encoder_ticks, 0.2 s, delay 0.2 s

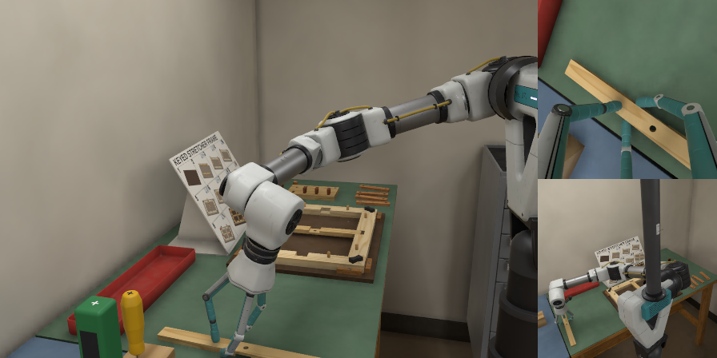R joints 75 -6 -88 59 -127 81 81, 614 181 15, 36 -8 -93, -91 21 -37, 26, tips 0 -16 198, 20 9 199, -19 9 199. Torso joints 419. Base. Camera 426 961 556, 12 -96 -27, -99 -12 -2
2904,1975,1047,2717,606,2974,2972,26,0,-16,198,20,9,199,-19,9,199,419,0,0,2048

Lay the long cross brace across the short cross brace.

2905,1976,1047,2718,605,2974,2972,8,0,-9,196,5,3,194,-3,2,195,419,0,0,2048
